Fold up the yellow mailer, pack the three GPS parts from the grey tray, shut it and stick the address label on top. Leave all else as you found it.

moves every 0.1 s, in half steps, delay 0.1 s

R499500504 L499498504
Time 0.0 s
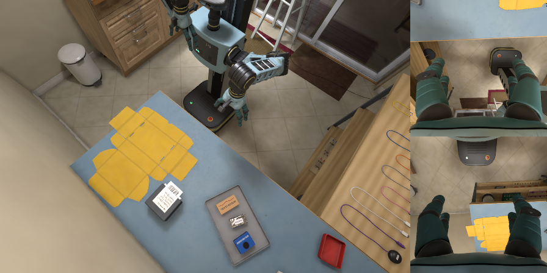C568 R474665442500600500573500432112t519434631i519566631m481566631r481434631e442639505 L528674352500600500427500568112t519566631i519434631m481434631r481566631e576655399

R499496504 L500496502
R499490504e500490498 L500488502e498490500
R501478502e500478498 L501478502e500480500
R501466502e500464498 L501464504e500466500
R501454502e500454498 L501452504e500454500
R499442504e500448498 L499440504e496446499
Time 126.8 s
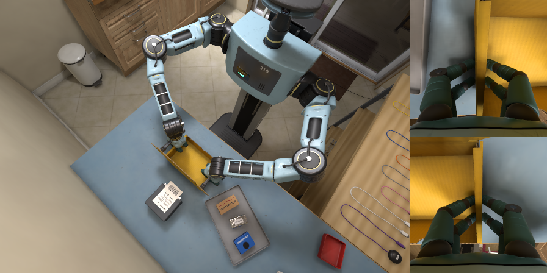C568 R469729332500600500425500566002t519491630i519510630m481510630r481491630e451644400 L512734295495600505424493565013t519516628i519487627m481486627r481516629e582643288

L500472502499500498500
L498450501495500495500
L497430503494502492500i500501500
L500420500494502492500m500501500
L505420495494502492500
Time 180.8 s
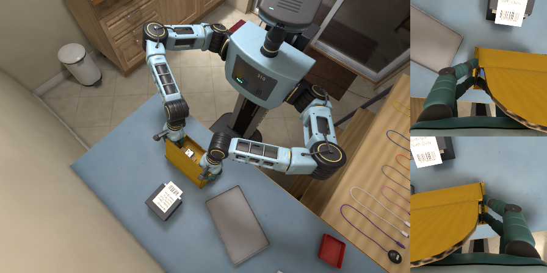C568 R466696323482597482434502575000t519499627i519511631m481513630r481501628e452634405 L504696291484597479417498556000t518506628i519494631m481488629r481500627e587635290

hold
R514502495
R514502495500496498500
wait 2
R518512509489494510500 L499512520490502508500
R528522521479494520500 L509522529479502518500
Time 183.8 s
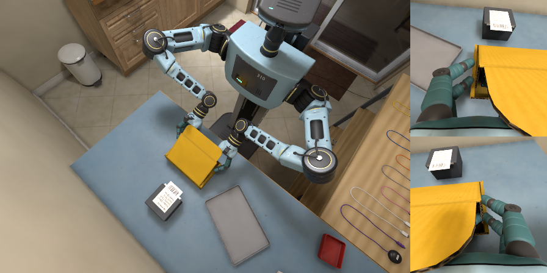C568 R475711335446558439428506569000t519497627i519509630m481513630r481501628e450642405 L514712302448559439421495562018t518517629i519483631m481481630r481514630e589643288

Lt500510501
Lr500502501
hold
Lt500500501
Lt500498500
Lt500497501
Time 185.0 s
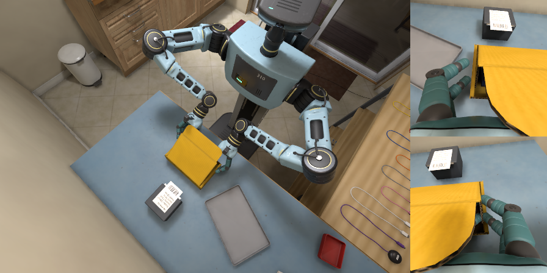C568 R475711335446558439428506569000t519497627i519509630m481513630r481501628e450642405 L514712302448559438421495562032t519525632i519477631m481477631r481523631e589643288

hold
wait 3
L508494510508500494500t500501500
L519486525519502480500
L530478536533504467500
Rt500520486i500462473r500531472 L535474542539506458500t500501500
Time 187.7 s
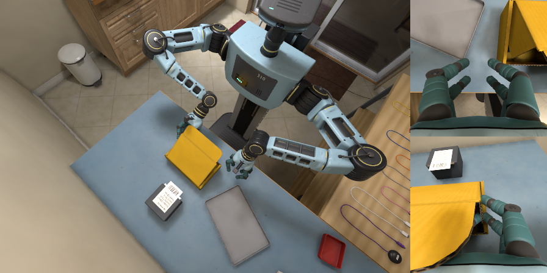C568 R476711335446558439428506569000t519497627i519509630m481513630r481501628e450642405 L536707296480595476424500564030t519523631i519477631m481477631r481523631e619638290

hold
L492494492504484501500t500507500i500494500m500493500r500506499
Ri499463475m499462473r499531471 L481490477508468502500t500519500i500482500m500481500r500518499
L467482459512446503500t500529500i500470500m500470500r500530500
L456478444515430506500t500529500i500470500m500470500r500530500
L450474436517418506500
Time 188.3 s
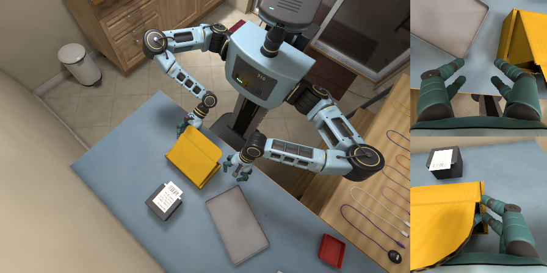C568 R476711335446558439428506569000t519497627i519509631m481513630r481501628e450642405 L534706293483596477416498554060t519539631i519463631m481463631r481537631e616637289

L448474434519414507500
L445472437519412507500e435486498
L444470443519412507500e430484501
L439470456517412508500
L435468470517412508500
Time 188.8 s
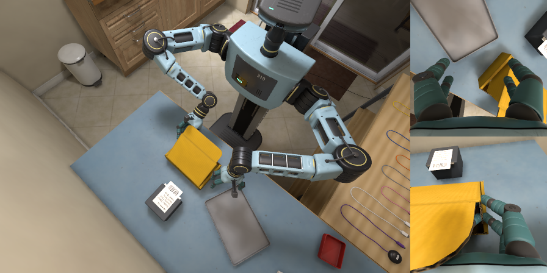C568 R476711335446558439428506569000t519497627i519509631m481513630r481501628e450642405 L524701281491598483400491498099t519558631i519443631m481442631r481557631e604635288

L429466487516412510500
Ri499464476m499462473r499531471 L423464502516414510500
L411470526514420510500
L402478548513432507500
L396492573509454504500
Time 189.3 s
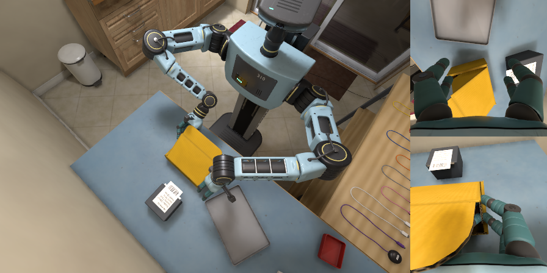C568 R476711335446558439428506569000t519497627i519509631m481513630r481501628e450642405 L509694278494599490420490441100t519558631i519442631m481442631r481558631e589633290

L398502588508476500500
L411508587
L430512577
L455516557502500500500
L476524539
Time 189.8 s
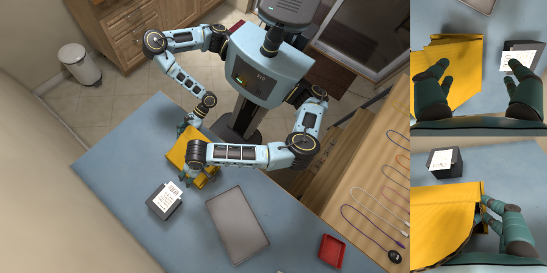C568 R476711335446558439428506569000t519497627i519509631m481513630r481501628e450642405 L490694292496600495434493425100t519558631i519442631m481442631r481558631e569634297

L491530527
L497530522
L501522515
hold
L501504504
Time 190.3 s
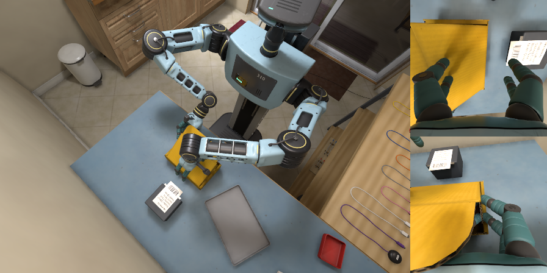C568 R476711335446558439428506569000t519497627i519509631m481513630r481501628e450642405 L487699299496600495434494425100t519558631i519442631m481442631r481558631e566636298

hold
Rt501521485i499464476m499462472r499532470
Ri499464476m499462472r499532470
Rt500511493i499480490m499478489r499518487
Rt499500500i500499500m500499500r500499500
Rt499498500i500502500m500502500r500498500
Rt500496500i500504500m500504500r500496500
Rt500488502i500512500m500511500r500484501
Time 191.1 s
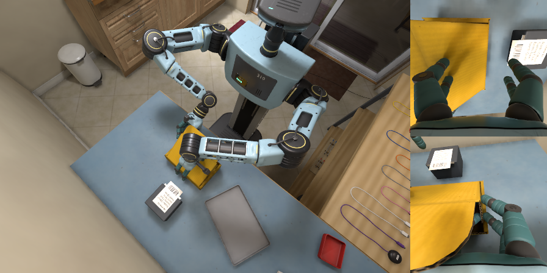C568 R476711335447558439428506569001t518494628i519511631m481515631r481498628e450642405 L487700299495600495434493426100t519558631i519442631m481442631r481558631e566636298

Rt500482503i500514500m500514500r500478502
Rt500486503i500510500m500508500r500482502
Rm500501501
Ri500501500r500496501
hold
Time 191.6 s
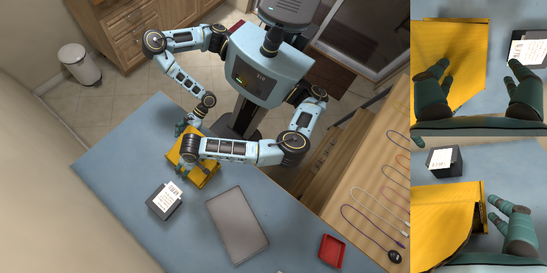C568 R475712335447559439428506569029t518478631i519523631m481525631r481478630e450642405 L487700299495600495434494426100t519558631i519442631m481442631r481558631e566636298

Rm500498500
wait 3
R508496510508500494500
R520490528522498485500
R531484541537496474500
R536478546547494468500
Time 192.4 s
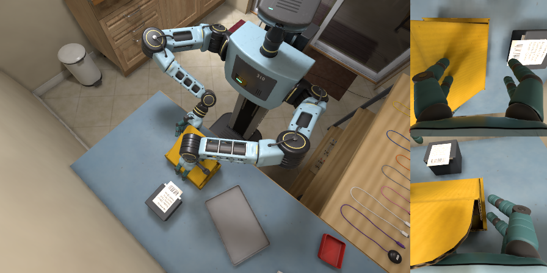C568 R477711337450565443428505569030t518477631i519523631m481523631r481477631e449641407 L487700299495600496434494425100t519558631i519442631m481442631r481558631e566636298

R521478548547494466500 Lm500499500
R495482552543494467500
R465486559538496470500
R439488565531498473500
R429490563527500476500 L502510500e495500503
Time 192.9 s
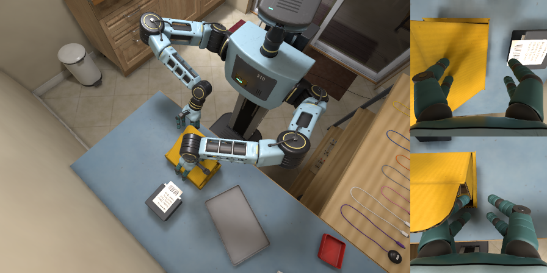C568 R477708347467587464426500567030t519477631i519523631m481523631r481477631e447636419 L487700299495600496434494425100t519558631i519442631m481442631r481558631e566636298

R435492556521500480500 L500532500
R443496531518500484500 L500552498500500498500
R451500500516500485500e501500513 L500564498503500497500m500499500
R445504462518500484500 L501568496505500495500
R432506432523500481500 L502570499508500494500
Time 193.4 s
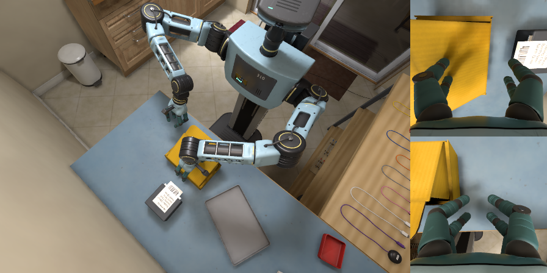C568 R465708355479595476425500567030t519477631i519523631m481523631r481477631e445638436 L486707299497600497433496425100t519558631i519442631m481441631r481558631e564639299

R425508412526500478500 L504558499505500495500
R421508400528502476500 L504538501503500497500m500502501
R434510391527502476500 Lm500503501
R453510381524500477500 Lm500504501
R481510376521500480500 Lm500505501
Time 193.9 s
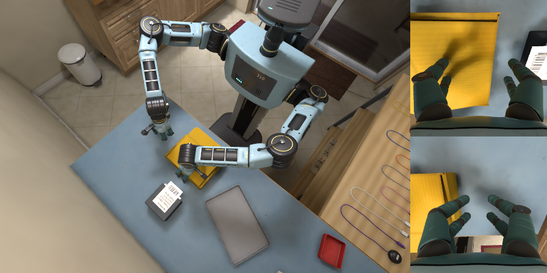C568 R450710337495600495426500567030t519477631i519523631m481523631r481477631e446638418 L487716299501600501433501425101t519558631i519441631m481439630r481558631e562644299

R508514374516500485500
R537518381511500490500 Li500501501m500505501
R562522390 Lm500505501
R572522406 Lm500505501
R570520424 Lm500504501
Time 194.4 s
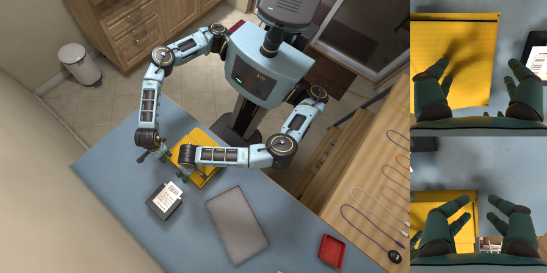C568 R454713314505600506426500567030t519477631i519523631m481523631r481477631e459646389 L487716299501600501434501425101t519558631i519441631m481442631r481558631e562644299

R554516447 Li500502500
R532510471
R515504487
Lm500501501
Li500499500
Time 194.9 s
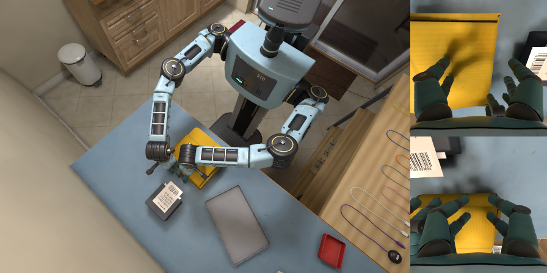C568 R462716305505600505426500567030t519477631i519523631m481523631r481477631e469650378 L487716299500600501434501425099t519558631i519443631m481444631r481558631e562644299

R501498502500500500500 L501500502i500499500
Lm500501500
Lm500501500
Lm500500499
R501502502 Lm500499500
R503510503
R503522503 L503500503
R505530505500498500500 L508500516500500500500m500499500
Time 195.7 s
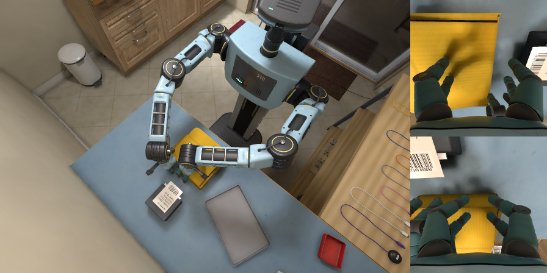C568 R462716305505600505426500567030t519477631i519523631m481523631r481477631e469650378 L487716299500600500434501425100t519558631i519442631m481443631r481558631e562644299

R505532505 L517498533m500498500
R505522505 L529496557502500499500
R503514505 L538496573503498497500m500497499
L541498584505498495500
Rm500501500 L542502589505498495500
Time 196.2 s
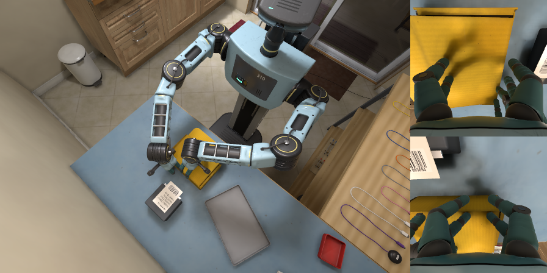C568 R462720305505600505425500566030t519477631i519523631m481523631r481477631e469652377 L490716306501600501434501425100t519558631i519442631m481442632r481558631e564642298

L540506588505500495500
Rm500501501 L538510581502500499500
L528518560492500508500m500501500
L520524538479500518500
L512526519469500525500
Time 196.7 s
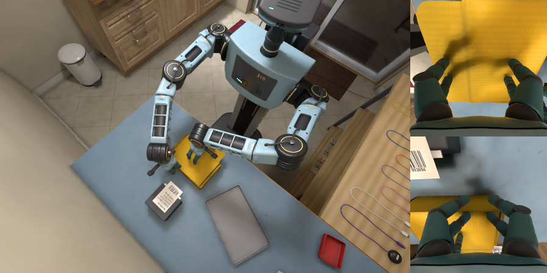C568 R462720305505600506425500566030t519477631i519523631m481523630r481477630e469652377 L498717322502600502434503425100t519558631i519442631m481441631r481558631e566640297

Rr500500501 L508528510466500531500e500468510
L506528508463500532500
Rm500501502 L506528508463502532500
Rr500500502 L504530507463502534500
L501528504463502532500
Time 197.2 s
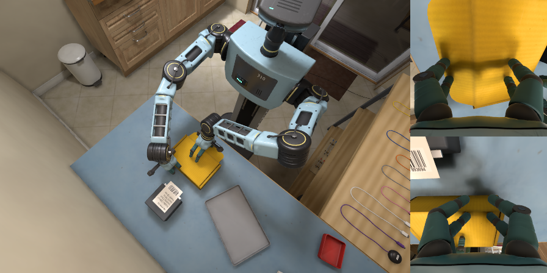C568 R462720305505600505425500566030t519477631i519523631m481523631r481477631e469653377 L499722324483597480437474427099t519558631i519443631m481443631r481558631e566634299

R503512503 L500522502473500524500m500499500
Rr500501501 Li500499500
Lm500499501
hold
hold
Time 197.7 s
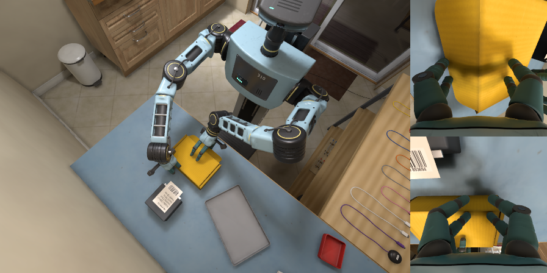C568 R462720305505600505425500566030t519477631i519523631m481523631r481477632e470653377 L499725324470589466441455433100t519558631i519442631m481442631r481558631e563633301

L499506498495500505500
L503512503487500511500
L508516508479500518500m500501500
L513516514479500520500
L514508518484500517500i500502501e474504521
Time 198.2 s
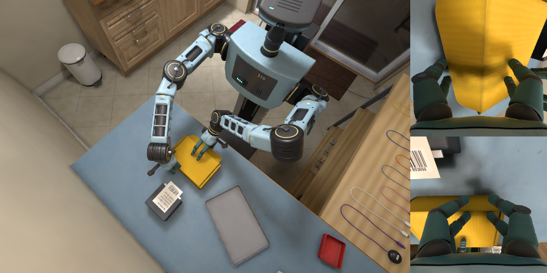C568 R462720305505600505425500566030t519477631i519523631m481523631r481477632e470653377 L500726325466585461444448436103t519558631i519439630m481439631r481558631e562633302

Rr500499500 L513502515i500503501m500503501e484498515
Rm500502500 Le489496512
L503500505i500501500m500501500
L500500502498500500500
hold
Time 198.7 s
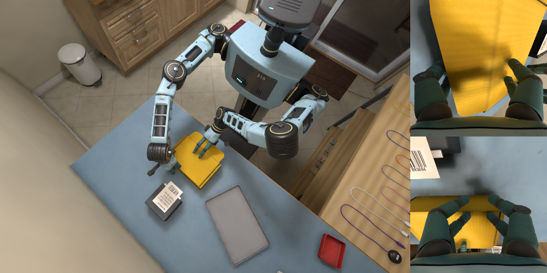C568 R462720305505600506425500566030t519477631i519523631m481523631r481477631e470652377 L502727327461581456447441439100t519558631i519442631m481442631r481558631e559633305

hold
hold
L501492496511500490500
L499484494519502482500
L491472485524502479500
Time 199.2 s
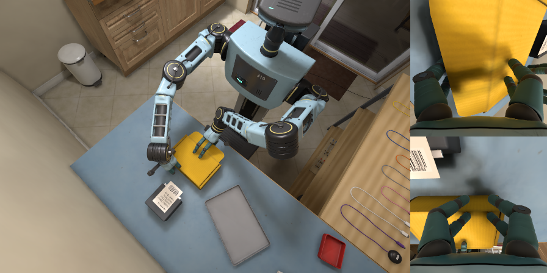C568 R462720305505600505425500566030t519477631i519523631m481523631r481477631e470652377 L502727327463583458446444438100t519558631i519442631m481442631r481558631e559633305

L484466480521502480500
Rm500501502 L477460476518500486500
L474458473513500489500
R503510503 L469460468515500489500
R503512503 L466466463516500485500i500505501m500504501
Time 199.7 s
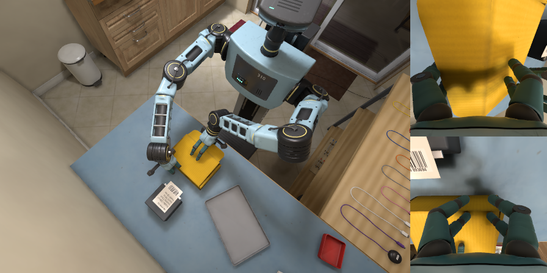C568 R462719305505600505425500566030t519477631i519523631m481523631r481477631e470652377 L499720324472591469439459432105t519558631i519438630m481438630r481558631e565630301

R503512503 L462476460518500484500i500507502m500506502
R503512505500502500500 L461486458521500482500i500509503m500508503
R505512505 L461498458521500480500t500498501i500509503m500509503r500498501
R505512505m500502502 L463506458521498480500i500510503m500509503
L472508471t500497501r500496502
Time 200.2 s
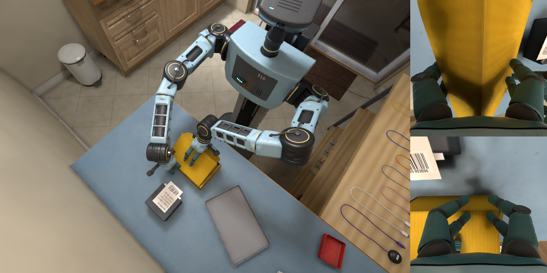C568 R462718305504600506425499567030t519477631i519523631m481523631r481477631e470652377 L493716316483597481435474428104t519560631i519440630m481440631r481560630e567632299

Rr500499502 L485506484510498492500i500507502
L495504495505500497500t500497501m500505501r500496501
Rm500503501 L498502500t500497501
Rr500499501 Li500503501m500503500
Rr500498501
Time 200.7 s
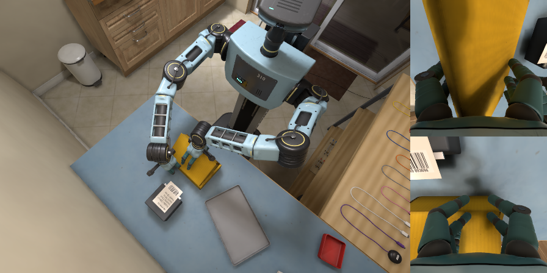C568 R462718305505600506426500567030t519477631i519523631m481523632r481478631e470652377 L490717313487598486434481427097t519558631i519445632m481445632r481558631e566635299

L500502502t500498500i500502500m500501500
Li500501500
Rr500497501 L500504502503500495500m500501500
R504514507m500501501 L500506502506500491500i500500501m500499500
L500508502509500490500i500499500
R504516507r500497501 L500508502511500490500
Rr500497501 L500510502511500490500
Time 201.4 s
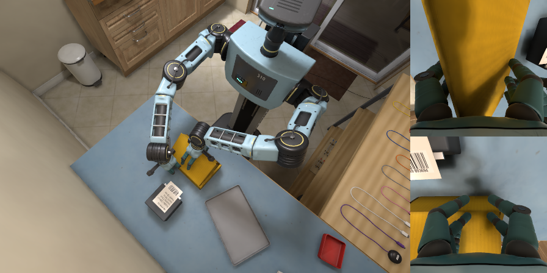C568 R462719305505600506426500567030t519477631i519523631m481523631r481478631e470652377 L490717313489599488434484427100t519558631i519442632m481443631r481559631e565636299

Rr500497501 L501514502511500488500m500501500r500496501
R506518508 L501516502513500489500m500501500r500495501
Rr500497501 L503516503514500487500t500495502
Rm500502501 L503518505514500487500i500503500r500493502
Rr500497501 L508518508514500487500t500492502r500491502
